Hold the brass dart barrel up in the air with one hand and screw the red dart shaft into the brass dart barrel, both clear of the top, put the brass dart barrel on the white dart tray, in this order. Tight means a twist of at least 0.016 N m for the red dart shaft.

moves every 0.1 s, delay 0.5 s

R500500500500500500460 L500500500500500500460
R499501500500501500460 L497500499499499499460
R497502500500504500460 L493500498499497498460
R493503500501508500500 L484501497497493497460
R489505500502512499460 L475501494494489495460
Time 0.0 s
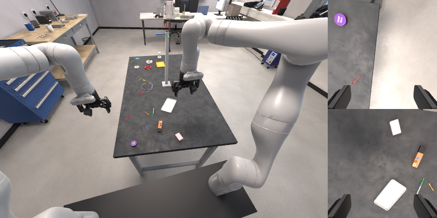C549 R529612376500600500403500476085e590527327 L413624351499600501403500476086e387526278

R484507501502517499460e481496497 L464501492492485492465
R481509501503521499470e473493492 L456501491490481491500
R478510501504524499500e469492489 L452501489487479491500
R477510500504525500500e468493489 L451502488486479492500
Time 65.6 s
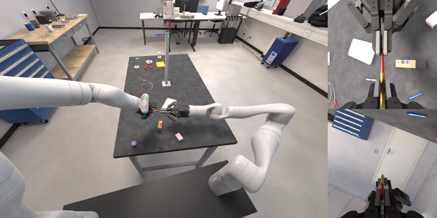C549 R498635365400501502498530405003e653621347 L482633364541579545499550413006e410522278

R500500500466500500500
R500500500467500501500
R500500500469500501500
R500500500470500501500
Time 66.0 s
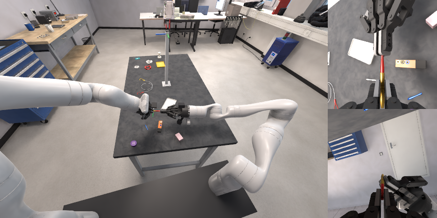C549 R497635365400500503497465406003e652614348 L482633364541579545499550413006e410522278

R500500500471500500500
R500500499471500501500e485472506
R500500499471500501500e478464508
R500500500471500501500e472461509
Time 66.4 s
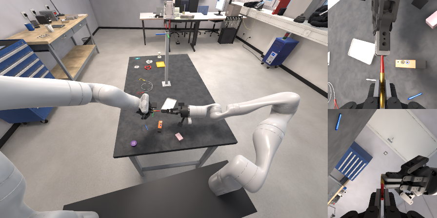C549 R498635365400500503498422438003e649604350 L482633364541579545499550413006e410522278

R500500500471500501500e469462509
R499500500472500501500e469467508
R499500500472500500500e468470507
R500500500472500501500e468473507
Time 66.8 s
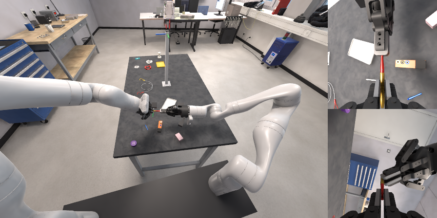C549 R498635365400501503499402479003e644594353 L482633364541579545499550413006e410522278

R500500500473500501500e468478507
R500501500474500501500e469481506
R500501500474500501500e469483505
R500500500474501501500e469484505
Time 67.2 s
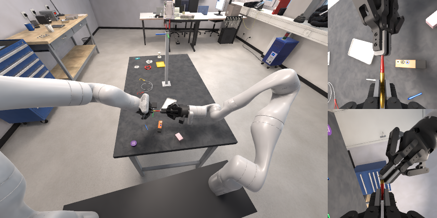C549 R497635365400501503500403524003e631577356 L482633364541579545499550413006e410522278

R500500500474500501500e469486504
R500500500474500501500e470488504
R500501501474500501500e470490504
R500500500480500500500e477493503
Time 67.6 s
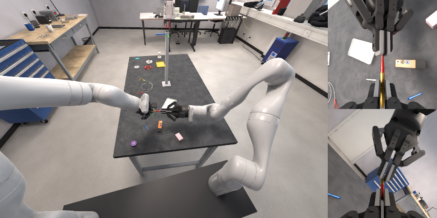C549 R498635365400501502501421561003e617567359 L482633364541579545499550413006e410522278

R500500500491500500500e490497501
hold
hold
hold
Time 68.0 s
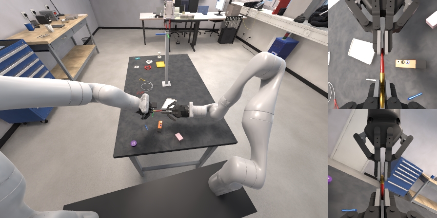C549 R498635365400501502502457590003e599559361 L482633364541579545499550413006e410522278

R500500500500500500510
R500500500500500500508
hold
hold
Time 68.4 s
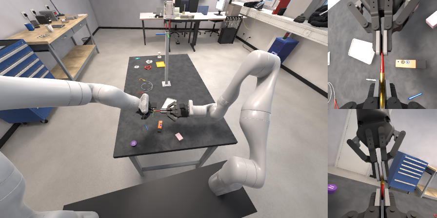C549 R497635365400501502502464593003e596558361 L481633364542579545499550413006e409522278

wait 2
R502500500
R507500500
R515500500
R523500500
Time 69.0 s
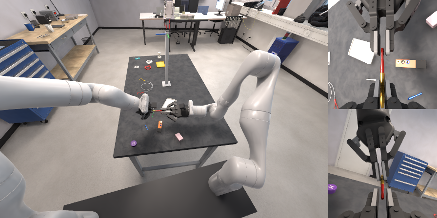C549 R498635365400501502502464593015e597558361 L481633364541579545499550413006e410522278

R528500501 L501501501499499500500
R530500502 L503503504498497499500
R526500502 L505506509496494499500
R519500502 L508509514494490498500
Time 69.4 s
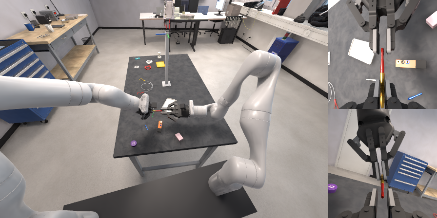C549 R500635365400501502502464593014e599558360 L482633364542579545499550413006e410522278

R510500501 L512512520493486496500
R504500501 L515516525491482496500
L516518528490480496500
L518518529490479495500
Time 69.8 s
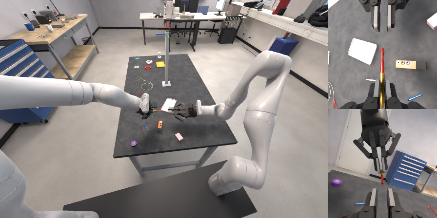C549 R512635366400501503502464593014e606557357 L482634365541580545502548412006e412523281

L518519529491478495500e543519518
L519519530491477495500
L519518529492477496500
L518518530492477496500
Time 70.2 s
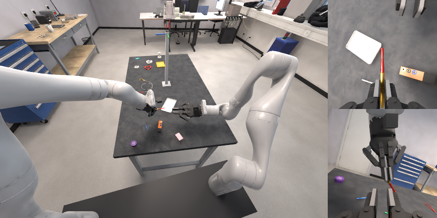C549 R516635366400501502502464593014e608557356 L487639373536583543522537410006e421526287

L518519530492478496500
L517519530493478496500
L517518528494478496500
L515515524495481496500
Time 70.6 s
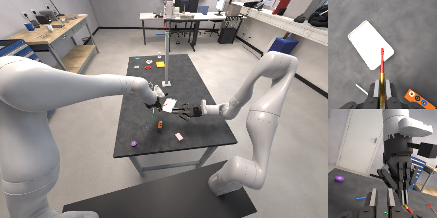C549 R516635366400501502502464593014e608557356 L495647386529587541554521418006e439535296

L512513519496485498500
L508508513498490498500
L505505507499494499500
L501502505
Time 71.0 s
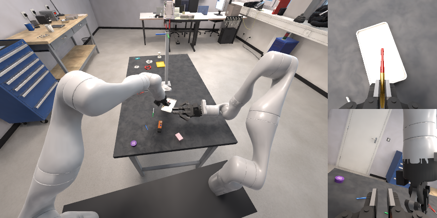C549 R516635366400501502502464593014e608557356 L502655400521590538580507440006e455550305

hold
hold
hold
hold
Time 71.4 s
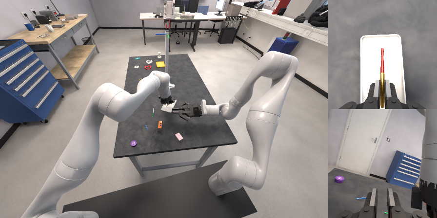C549 R516635366400501502502464593014e608557356 L508661408515592536592500461006e464564312

hold
L499498500
hold
hold
hold
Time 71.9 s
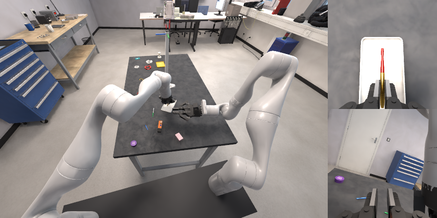C549 R516635366400501502502464593014e608557356 L509661409515592537593500462006e465565312

L500503500
L500505501
L500510500
L500513500
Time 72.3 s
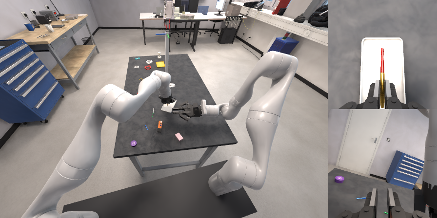C549 R516635366400501502502464593014e608557356 L508661409515592537593500462006e464564312

L500516500
L501515500
L500510500
L500506500
hold
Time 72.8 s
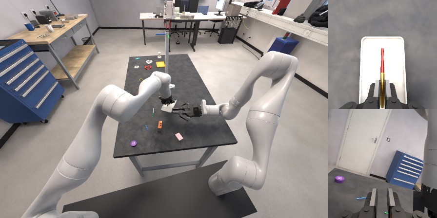C549 R516635366400501502502464593014e608557356 L508663409515592537593500462006e465565313

L500501500500499500500
hold
hold
hold
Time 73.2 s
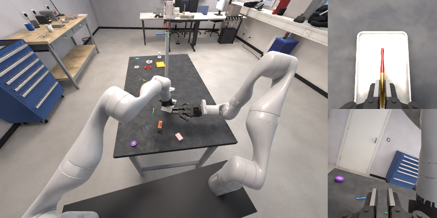C549 R516635366400501502502464593014e608557356 L508669409515592537593500462006e465568314

hold
L501501500
hold
hold
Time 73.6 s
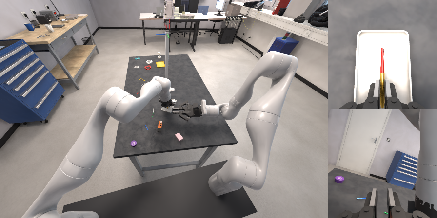C549 R516635366400501502502464593014e608557356 L508670410515592537593500463006e466568314

L500502499
hold
hold
L500502500500500500510
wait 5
L499499500
L499494500
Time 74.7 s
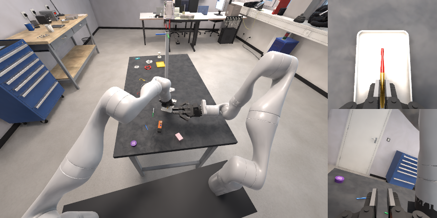C549 R516635366400501502502464593014e608557356 L509670410515592537593500463006e466568314

L500484500
L501471501
L499466497
L495468490
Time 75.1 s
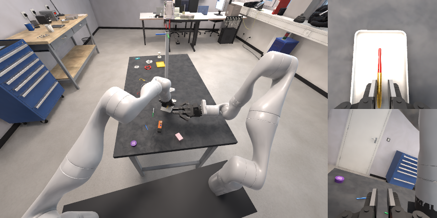C549 R516635366400501502502464593014e608557356 L509670410515592537593500463016e466568314

L492471483
L490472478
L490477479
L492485485
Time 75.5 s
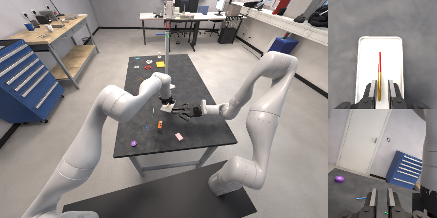C549 R516635366400501502502464593014e608557356 L509661409515591537593500463016e465565312

L495492492
hold
hold
L500501500
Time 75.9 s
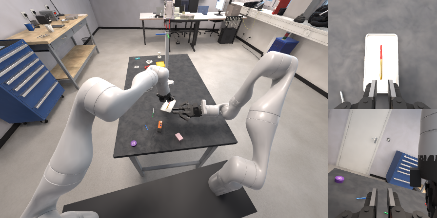C549 R516635366400501502502464593014e608557356 L504647400515591537593500463016e460551303

hold
hold
hold
hold
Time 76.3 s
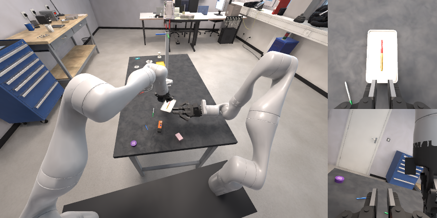C549 R516635366400501502502464593014e608557356 L503645398515592537593500463016e459548301

hold
hold
hold
hold
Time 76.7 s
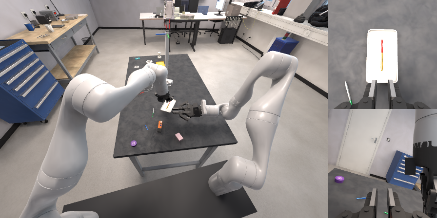C549 R516635366400501502502464593014e608557356 L503645398515592537593500463016e459548301

hold
hold
hold
hold
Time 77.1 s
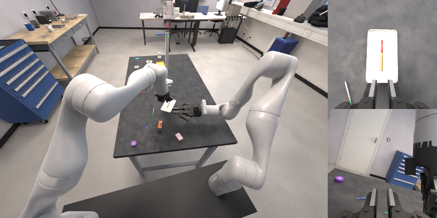C549 R516635366400501502502464593014e608557356 L503645398515592537593500463016e459548301

done
